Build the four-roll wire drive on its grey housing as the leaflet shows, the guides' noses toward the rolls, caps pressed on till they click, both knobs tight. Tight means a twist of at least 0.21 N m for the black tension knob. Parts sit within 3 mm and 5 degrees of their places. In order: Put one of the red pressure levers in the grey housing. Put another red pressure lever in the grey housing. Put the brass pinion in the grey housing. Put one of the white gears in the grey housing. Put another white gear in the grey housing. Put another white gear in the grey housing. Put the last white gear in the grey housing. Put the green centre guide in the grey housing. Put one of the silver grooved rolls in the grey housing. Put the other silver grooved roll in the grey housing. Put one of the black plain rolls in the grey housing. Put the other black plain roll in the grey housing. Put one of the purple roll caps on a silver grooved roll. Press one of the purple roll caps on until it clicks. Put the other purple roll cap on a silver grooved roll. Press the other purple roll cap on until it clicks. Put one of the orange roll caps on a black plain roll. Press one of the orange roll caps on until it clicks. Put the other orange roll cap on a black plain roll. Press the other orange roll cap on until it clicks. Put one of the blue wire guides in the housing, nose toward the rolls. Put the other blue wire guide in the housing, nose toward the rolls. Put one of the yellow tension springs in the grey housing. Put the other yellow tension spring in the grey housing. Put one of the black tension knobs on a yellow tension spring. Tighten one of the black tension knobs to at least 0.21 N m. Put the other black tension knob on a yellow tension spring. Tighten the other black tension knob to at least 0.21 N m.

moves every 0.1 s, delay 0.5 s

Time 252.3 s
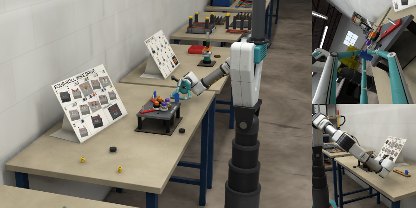C520 R524699814471500404500600500024t500482699i516510699m484510699e617652853

R500501498501500500500
R500502498
R501503498
R501503498
R501502498
R500502499
R500502499
R500502499
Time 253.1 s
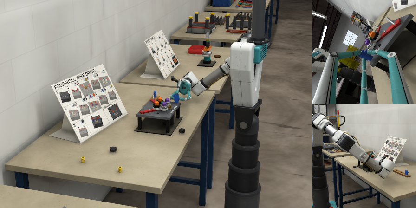C520 R524700814471501404500600501024t500482699i516510699m484510699e617653853

R501498499
hold
R501498499
hold
hold
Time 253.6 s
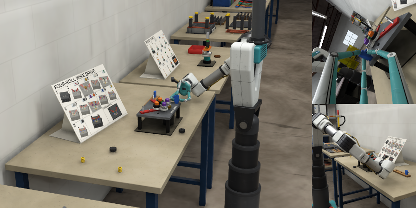C520 R524702814472501404500600501024t500482699i515509699m483509699e616653853

hold
Rt500505499i489496497m513496496
Rt500502500i496498499m505498499
Rt500499500i501500500m499500500
Ri501501500m499501500
Rt500498500i501501500m499501500
Rt500498500i501501500m498501500
Rt500496500i503502500m497502500
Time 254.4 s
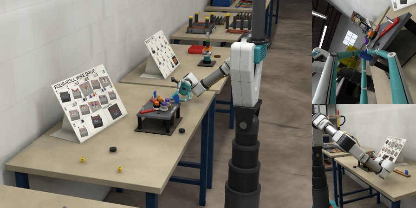C520 R524701814471501404500600501024t500482699i516509699m484509699e617653853

Rt500498500m497502500
Rt500498500i503502500
hold
Rt500498501
R501498499
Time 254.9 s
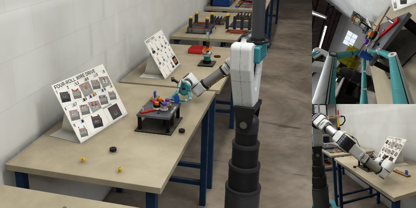C520 R524701814471501404500600501030t500478699i518511699m481511700e617653853

R502497501
R502496504
R503495508
R504494512
R506493515
R504491511501500500500
R502488505503500499500
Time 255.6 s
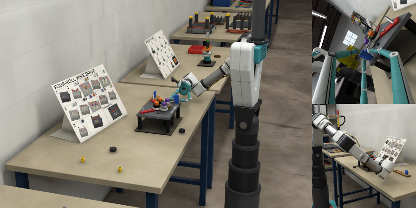C520 R524701814471501404500600501038t500474700i522513700m478512700e617653853

R501488499507500498500
R501489497512500497500
R501489496517501495500
R500487496521501494500
R500486495524501493500
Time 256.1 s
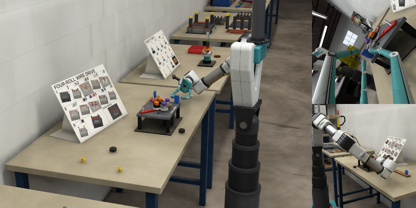C520 R526699820471501404500600501038t500474700i522513700m478512700e617652853

R499486494525501492500
R499486494526501492500
R499487493525500492500
R499487493525500492500
R498488492525500492500
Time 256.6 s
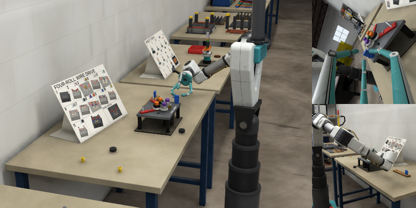C520 R526696819471522407506598521038t500474700i522513700m478512700e623643856

R498487492525501493500
R498488491525501493500
R498488491525501492500
R497489490525500492500e481489504
R497489490525500491500e474491504
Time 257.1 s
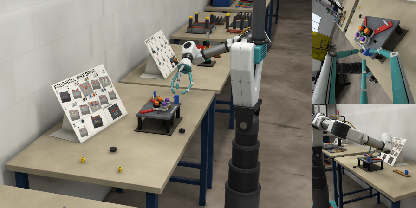C520 R526693818476559423517581556038t500474700i522513700m478512700e629631857

R498490490525500492500
R498491490525501492500
R498492490524501492500
R498492491522501493500
R498494491518500494500
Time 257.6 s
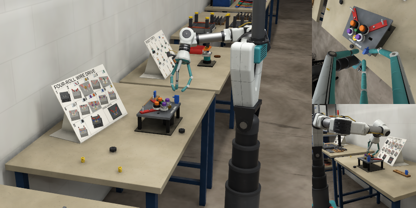C520 R525690817484586452526551582038t500474700i522513700m478512700e625626858

R499497493514500496500
R499501494509500497500
R500503496505500498500
R500505498
R501504498
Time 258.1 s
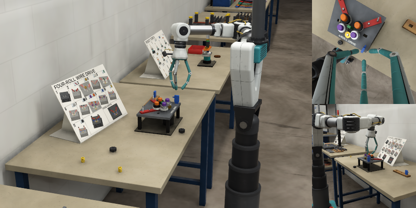C520 R525688815495599487531514594038t500474700i522513700m478512700e609623859

hold
hold
hold
R500498499500495500500t500503500i498499500m503499500
R500497499500490500500t500506500i496497500m505497500
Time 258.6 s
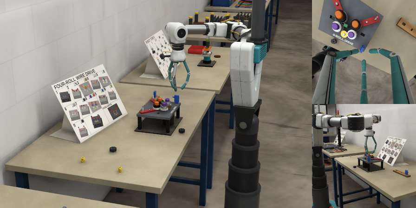C520 R524688814500600500532500595038t500474700i522513700m478512700e601623859

R501496499500481500500t500506500i496497500m505497500
R501495498500473500500t500504500i496497500
R501495497501464500500t500505498i494497498m506497498e503496501
R501495496501458500500t500501500i498499500m501499500e503495501
R502498495500455500500
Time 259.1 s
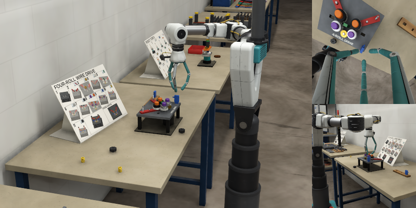C520 R524689814500600500530500595036t500475700i521513700m479512700e600623859

R502500495500454499500m498501501
R502503495500454499500
R501504496500454500500
R501504496500456500500
R502503496500459500500
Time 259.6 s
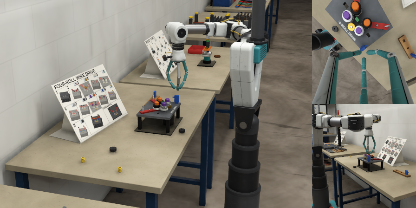C520 R525688814500600501486499599019t500484699i514508699m486508699e600622859

R501503496500465500500
R501503497500471500500
R501506497501481500500
R501508497501489500500
R501508497
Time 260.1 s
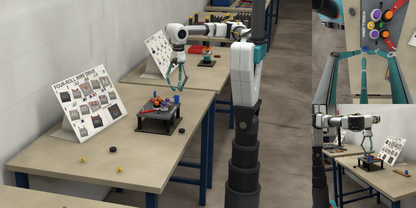C520 R525689813500600500424500566022t500482700i515509699m485509700e600622859

R501506498e505500501
R501503499e505499501
R501501499e505499501
Re504499501
hold
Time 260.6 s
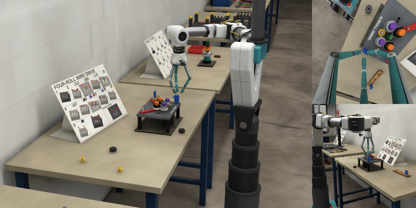C520 R525692812500600501405499530022t500482700i515509699m485509700e600624858

hold
hold
hold
R500503498499501500500
R499507498
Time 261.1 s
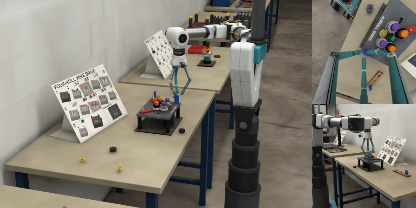C520 R526694812500600501404500529022t500482700i515509699m485509700e600624858

R500510499
R500510499
R501508499
R500505498
hold
hold
